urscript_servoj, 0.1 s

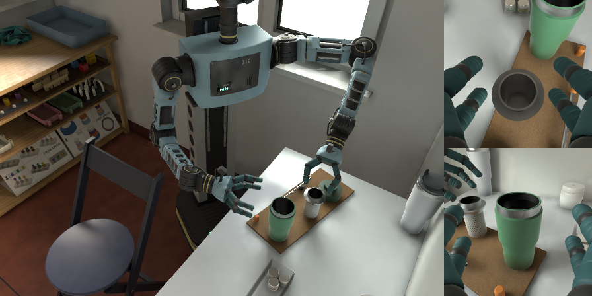R joints -11 8 3 114 -98 51 -159, 498 -111 167, 66 75 -7, 75 -66 0, 104, tips 19 -60 131, 19 60 131, -19 60 131, -19 -60 131. L joints 102 57 -126 111 -82 12 -103, 530 115 160, 46 -65 -61, -82 -57 0, 67, tips 19 42 131, 19 -42 131, -19 -42 131, -19 42 131. Torso joints 664. Base. Camera 1160 -525 1066, -68 31 -67, 41 91 1
servoj([-0.1859, 0.1389, 0.0498, 1.9892, -1.7175, 0.8822, -2.7735]) # right
rq_move(18) # right
set_thumb([0.019, -0.060, 0.131]) # right
set_index([0.019, 0.060, 0.131]) # right
set_middle([-0.019, 0.060, 0.131]) # right
set_ring([-0.019, -0.060, 0.131]) # right
servoj([1.7827, 0.9990, -2.1963, 1.9299, -1.4291, 0.2017, -1.7940]) # left
rq_move(101) # left
set_thumb([0.019, 0.042, 0.131]) # left
set_index([0.019, -0.042, 0.131]) # left
set_middle([-0.019, -0.042, 0.131]) # left
set_ring([-0.019, 0.042, 0.131]) # left
set_torso([0.664])
set_base([0.000, 0.000, 0.0000])

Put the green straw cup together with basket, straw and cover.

servoj([1.7724, 0.9810, -2.1984, 1.9153, -1.4351, 0.1894, -1.7859]) # left
